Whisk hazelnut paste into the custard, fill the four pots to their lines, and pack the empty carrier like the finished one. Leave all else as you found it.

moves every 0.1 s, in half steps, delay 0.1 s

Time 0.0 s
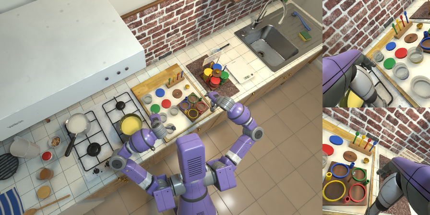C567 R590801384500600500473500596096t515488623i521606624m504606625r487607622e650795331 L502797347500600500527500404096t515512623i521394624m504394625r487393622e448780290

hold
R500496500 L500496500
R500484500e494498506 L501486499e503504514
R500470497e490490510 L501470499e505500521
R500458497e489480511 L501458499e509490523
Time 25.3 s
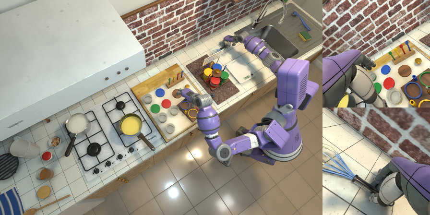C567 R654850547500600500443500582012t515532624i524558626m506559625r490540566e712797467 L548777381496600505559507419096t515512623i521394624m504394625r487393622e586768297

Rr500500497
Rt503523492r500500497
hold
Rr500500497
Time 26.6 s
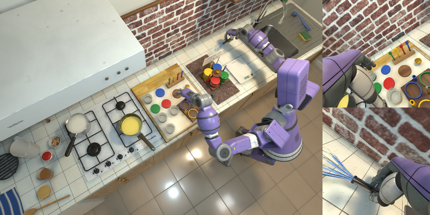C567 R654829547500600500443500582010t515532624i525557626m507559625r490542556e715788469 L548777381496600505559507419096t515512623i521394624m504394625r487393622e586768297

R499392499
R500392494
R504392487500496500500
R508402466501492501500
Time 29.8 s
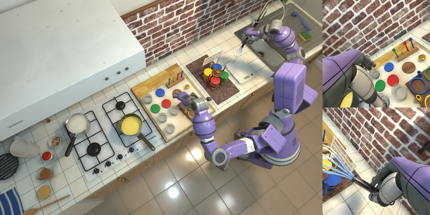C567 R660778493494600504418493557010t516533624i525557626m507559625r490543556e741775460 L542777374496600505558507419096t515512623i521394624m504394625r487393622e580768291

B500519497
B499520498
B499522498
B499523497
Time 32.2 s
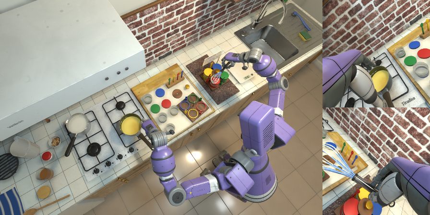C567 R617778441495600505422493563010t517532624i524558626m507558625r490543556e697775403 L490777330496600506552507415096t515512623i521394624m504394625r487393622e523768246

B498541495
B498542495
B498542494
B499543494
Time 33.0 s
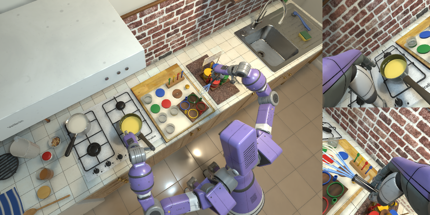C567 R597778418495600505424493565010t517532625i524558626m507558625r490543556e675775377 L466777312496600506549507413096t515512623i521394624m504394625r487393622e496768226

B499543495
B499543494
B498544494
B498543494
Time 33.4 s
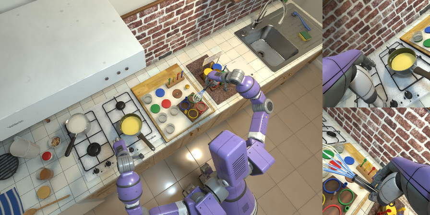C567 R586778406495600505426493566010t517532625i524558626m507558625r490543556e663775364 L453777303496600506548507412096t515512623i521394624m504394625r487393622e482768216

B498542494
B499542494
B499542494
B498542495
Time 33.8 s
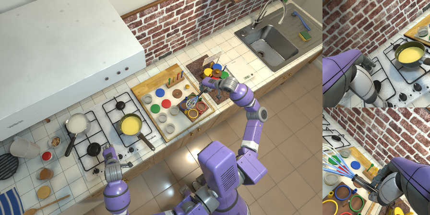C567 R575778395495600505427493568010t517532625i524558626m507558625r490543556e651775352 L441777294497600506546507411096t515512623i521394624m504394625r487393622e468768207

B498542495
B498541495
B499541494
B499540494
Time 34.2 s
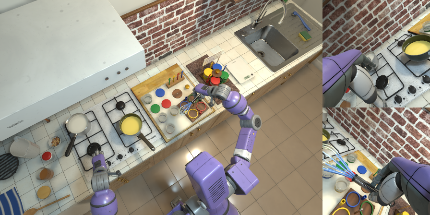C567 R564777384495600505428493569010t517532625i524558626m507558625r490543556e640775340 L428777284497600506545507411096t515512623i521394624m504394625r487393622e454768197

Rt502523491 B499539495
B498539495
B498539495
B498538495
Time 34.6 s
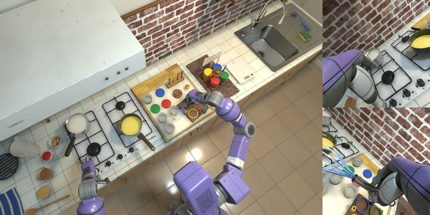C567 R553778374495600505429493570010t516533624i524558626m507558625r490543556e628775328 L416777277497600506543507410096t515512623i521394624m504394625r487393622e440768189

B499537495
B499535495
B499535495
B499533495
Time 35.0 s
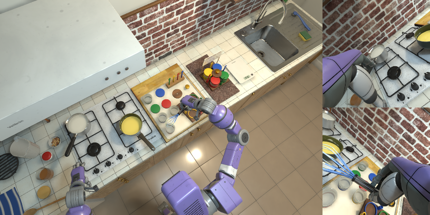C567 R543778365495600505430493571010t516533624i524558626m507558625r490543556e617775318 L404777270497600506542507409096t515512623i521394624m504394625r487393622e427768181

B499532496
B498532496
B498532496
B499531496
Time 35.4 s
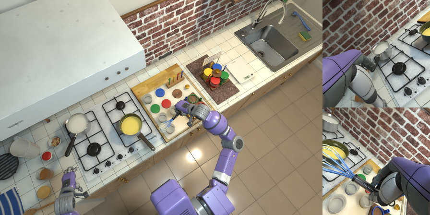C567 R534778357495600505431493572010t516533624i524558626m507558625r490543556e608775309 L395777263497600506541507409096t515512623i521394624m504394625r487393622e416768175

B499528496
B499527496
B499527496
B499526497
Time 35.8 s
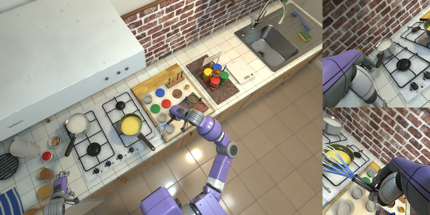C567 R527778350495600505432493573010t516533624i524558626m507558625r490543556e599775301 L386777258497600506540507408096t515512623i521394624m504394625r487393622e406768169

B499525497
B499523497
B499522497
B499520497
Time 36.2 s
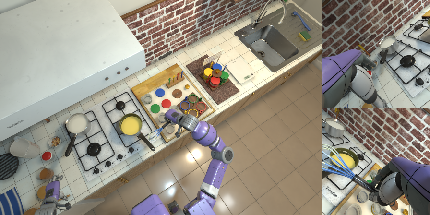C567 R519778344495600505432493573010t516533624i524558626m507558625r490543556e592775294 L378777253497600506539507408096t515512623i521394624m504394625r487393622e397768164

Rt501523491i497487495m499492496 B499519497
B499518498
B500516498
B500515498
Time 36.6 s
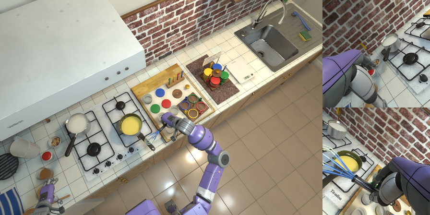C567 R514777339495600505433493574010t515533624i524558626m507559625r490543556e586775289 L372777250497600506538507408096t515512623i521394624m504394625r487393622e390768160

B500514498
B499512498
B499511499
B499509499
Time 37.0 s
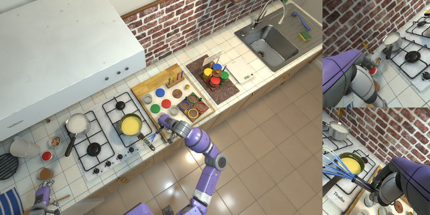C567 R510778336496600505433493574010t515533624i524558626m507559625r490543556e582775285 L367777247497600506538507408096t515512623i521394624m504394625r487393622e385768158

B500508499
B500506499
B500505499
B500504499
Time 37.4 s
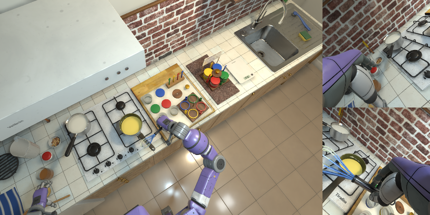C567 R508778334496600505433493574010t515533624i524558626m507559625r490543556e579775283 L365777246497600506537507408096t515512623i521394624m504394625r487393622e382768156

hold
hold
hold
hold
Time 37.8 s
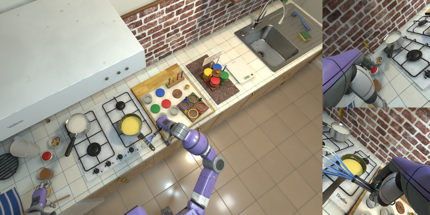C567 R508778334496600505434493574010t515533624i524558626m507559625r490543556e578775282 L365777246497600506537507407096t515512623i521394624m504394625r487393622e381768156

hold
Rt503522492m499490496
hold
hold
R502498507506500494500 L490508502506494497500
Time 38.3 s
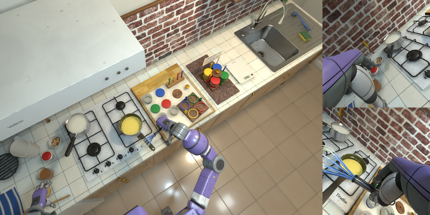C567 R508778334495600505434493574010t515533624i524558626m507559625r490543556e578775282 L365777246497600506537507407096t515512623i521394624m504394625r487393622e381768156

R500496514514498488500 L480520503513486493500
R500494520521496481500 L468530505517480488500
R502492524525496477500 L462534505522476486500
R502492527527496476500 L458538506524472484500
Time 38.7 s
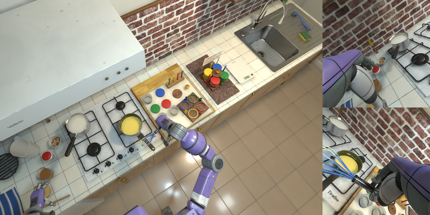C567 R509777338505599516432492572010t515533624i524558626m507559625r490543556e577774283 L360782247502599515547512413096t515512623i521394624m504394625r487393622e381770153

R502492527527496476500 L460540506525472486500
R503494528527498476500 L460540506525474486500
R503494528529498476500 L459540508525474486500
R502494527529496476500 L460540506522472486500
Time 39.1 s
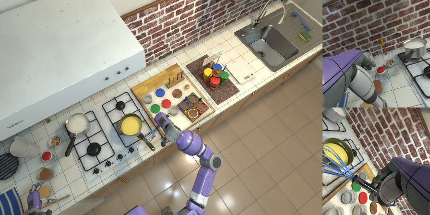C567 R510775344521591535429490569010t515533624i524558626m507559625r490543556e574773285 L352790249508594534565521427096t515512623i521394624m504394625r487393622e382775147

R502494530528496474500 L460542506522472486500
R502494530527496476500 L462538508525474486500
R503496528527496476500 L461540509525472486500
R503496528527496476500 L462540508524472484500
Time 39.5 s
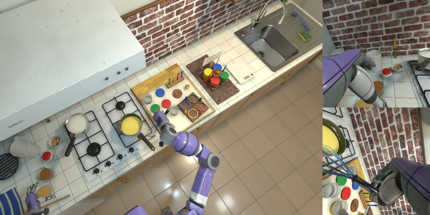C567 R511773351536577553425490565010t515533624i524558626m507559625r490543556e572773285 L344798252510585551580524446096t515512623i521394624m504394625r487393622e383778144

R505496530527496476500 L460540506522474486500
R505496530529496476500e506498497 L460540506525472486500
R505496530528496477500e504504499 L462540508525472486500
R505496530528496477500e504506499 L462542508524472484500
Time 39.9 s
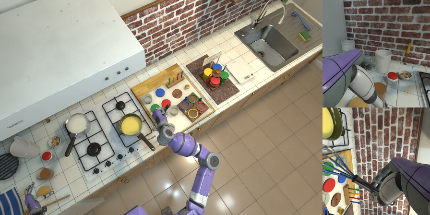C567 R512771359547555570421491560010t515533624i524558626m507559625r490543556e572774285 L334806254506572569593521470096t515512623i521394624m504394625r487393622e383782144

R505500530527496476500 L463542509522474486500
R505494530528496474500 L465536510524474487500
R505498530527498476500 L463540509524472484500
R505498530527498476500 L462540508524472484500
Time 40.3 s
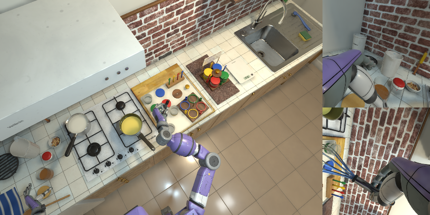C567 R513770365552534578418494557010t515533624i524558626m507559625r490543556e573775285 L327814256500562579598516488096t515512623i521394624m504394625r487393622e382785146

R506498531527496476500 L463542509525472486500
R506498531527496476500t504522492i498487495 L465542510525472486500e499530530
R507498530528496477500 L466542509522474486500
R506498525524496481500 L475546506517480488500
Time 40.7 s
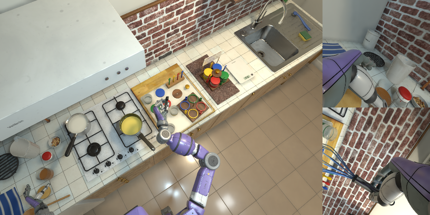C567 R514768371554509583416498555010t516533624i524558626m507559625r490543556e573778285 L319822258490548587599505509096t515512623i521394624m504394625r487393622e382791151

R504500518517498486500 L486550503510488493500
R502500510508500491500 L493534502506494497500
R500498503
L500500500
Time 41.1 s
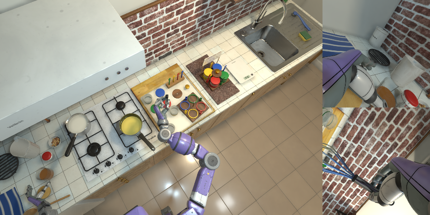C567 R515768375553495584416499554010t516533624i525558626m507559625r490543556e573780285 L316830259485542589599499517096t515512623i521394624m504394625r487393622e383797156

hold
L500502503
L502514518499500501500
L503528537
L503534548
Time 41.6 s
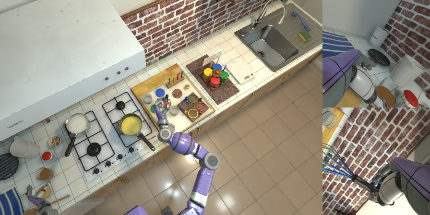C567 R515767374553495584416499554010t516533624i525558626m507559625r490543556e573780285 L316831261485542589599500517096t515512623i521394624m504394625r487393622e383800160

L499530547
L496526547
L495524545
L494522544500498500500
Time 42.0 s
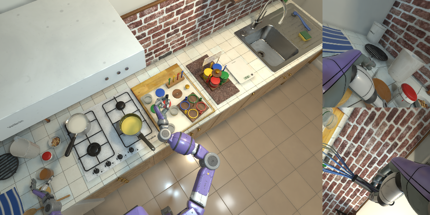C567 R515767374554496584416499554010t516533624i525558626m507559625r490543556e573780285 L316837270485543589599500517096t515512623i521394624m504394625r487393622e384804168

L492520540
L496512524
hold
L500500500
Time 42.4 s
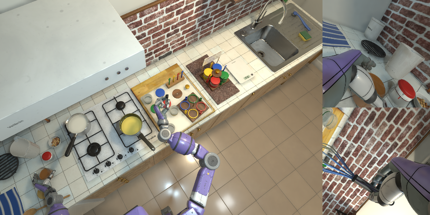C567 R515767375554496584416499554010t516533624i525558626m507559625r490543556e573780285 L315841278484543589598500517096t515512623i521394624m504394625r487393622e387807178

Lt500498501m500503500r500503500
Lt500492501m500508500r500508500
Lt500489501m500512500r500512500
Lt500488501m500512500r500512500
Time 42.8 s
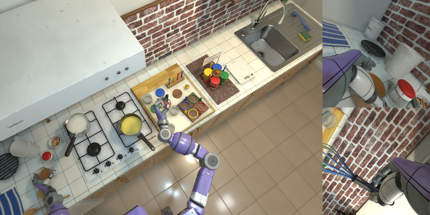C567 R515767375553496584416499554010t516533624i525558626m507559625r490543556e573780285 L315841278484543589598500517096t515509624i521394624m504397625r488396622e387807178

Lt500488500m500512500r500512500
Lt500488500m500503500r500512500
Lt500493500m500498500r500499500
Lt500483500i500510503m500504500r500497500
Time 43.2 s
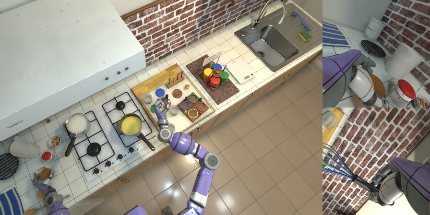C567 R515767375554496584416499554010t516533624i525558626m507559625r490543556e573780285 L315841278484543589598500517081t515498624i521394624m504408625r487409622e387807178

Lt501465496i499520504m500511499
Lt503453490i499528504m500517498r500507500
Li499522503m500517498r500510500
Lt503452487i500520502m500520497
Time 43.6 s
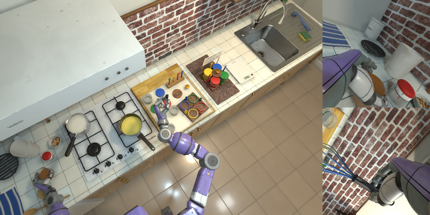C567 R515767375554496584416499554010t516533624i525558626m507559625r490543556e574780285 L315841278484543589598500517072t515493625i520404627m504407625r487407621e387807178

Lm500520498r501510500
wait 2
L500474500e490478493
L500444500
L499410501
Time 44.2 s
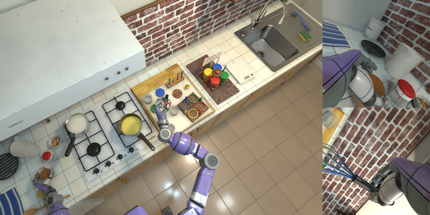C567 R515768375554496584416499554010t516533624i525558626m507559625r490543556e574780285 L315840278484543589598500518072t515493624i520405627m503408625r487408621e386806178

L501394499
L501382499e483440480
L501384499i500517502e486440486
L500384500
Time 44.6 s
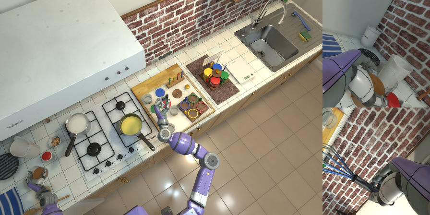C567 R515767375554495584416499554010t516533624i525558626m507559625r490543556e573780285 L315820278484543589598500518072t515493624i520405627m503408625r487408621e383795174

L501386501
L507386504500502500500
L516392510499504501500
L541412523500508503500e499462507
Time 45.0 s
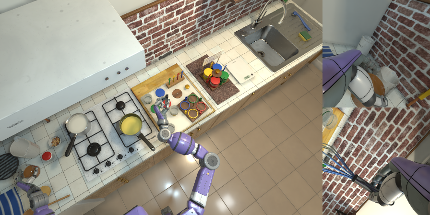C567 R515767375554496584416499554010t516533624i525558626m507559625r490543556e573780285 L315796278484543589598500517072t515493624i520404627m503408625r487408621e381785173

L567440540500512503500
L583474550499514501500
L591494555499518504500
L591512555499518504500
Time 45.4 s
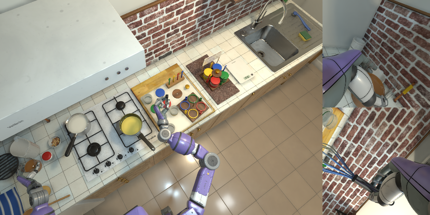C567 R515767375554496584416499554010t516533624i525558626m507559625r490543556e573780285 L328783286491543590600502510072t515493624i520404627m503408625r487408621e381780176

L593512557499518501500e505502527
L596512557499518501500e506500531
L594508555500516503500e508502535
L596512557499516501500e510508538
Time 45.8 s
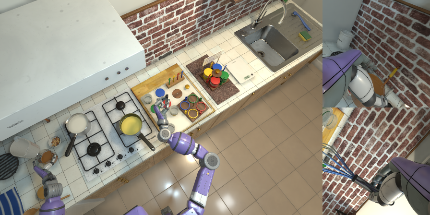C567 R515767375554496584416499554010t516533624i525558626m507559625r490543556e573780285 L347785297501544590600504497072t515493624i520404627m503408625r487408621e382782181

L593512557497518503500e512508542
L593510557497518503500t502452488i501517502r500510501e515506542
L591510555497518503500e518504545
L594510555500518503500e519502546
